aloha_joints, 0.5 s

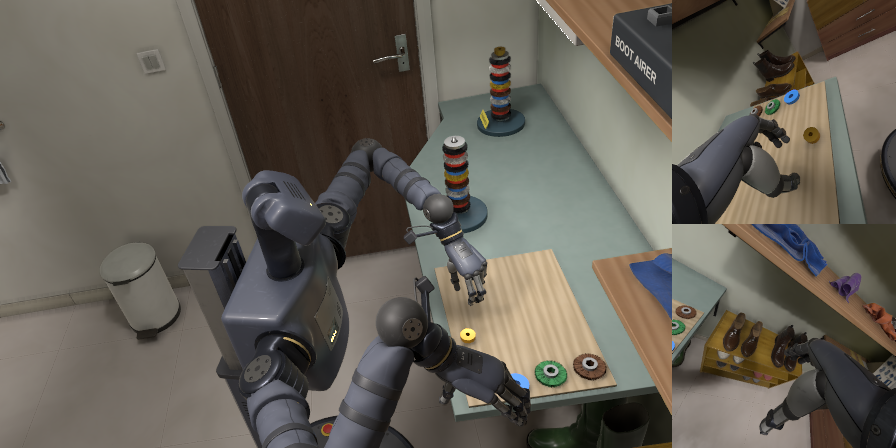R joints 112 60 -62 109 -92 106 -133, 460 -280 387, 0 0 -100, 100 0 0, 96, tips 15 -12 123, 21 106 124, 4 106 125, -13 107 122, -28 104 102. L joints 70 86 -74 136 87 -47 3, 389 228 98, 2 -8 -100, -68 73 -7, 48, tips 15 -15 124, 24 -78 125, 6 -79 125, -10 -40 66, -21 -39 60. Torso joints 605. Camera 511 -873 1256, -28 73 -62, 96 21 -18
[1.214, 1.507, -1.288, 2.373, 1.515, -0.817, 0.050, 0.50, 0.015, -0.015, 0.124, 0.024, -0.078, 0.125, 0.006, -0.079, 0.125, -0.010, -0.040, 0.066, -0.021, -0.039, 0.060, 1.957, 1.040, -1.086, 1.907, -1.612, 1.859, -2.313, 1.00, 0.015, -0.012, 0.123, 0.021, 0.106, 0.124, 0.004, 0.106, 0.125, -0.013, 0.107, 0.122, -0.028, 0.104, 0.102, 0.605]

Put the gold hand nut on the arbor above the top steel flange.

[1.255, 1.194, -1.412, 2.317, 1.343, -0.902, 0.093, 0.50, 0.015, -0.015, 0.124, 0.024, -0.078, 0.125, 0.006, -0.078, 0.125, -0.010, -0.040, 0.066, -0.021, -0.039, 0.060, 1.959, 1.039, -1.085, 1.906, -1.610, 1.860, -2.312, 1.00, 0.015, -0.012, 0.123, 0.021, 0.106, 0.124, 0.004, 0.106, 0.125, -0.013, 0.107, 0.122, -0.028, 0.104, 0.102, 0.604]
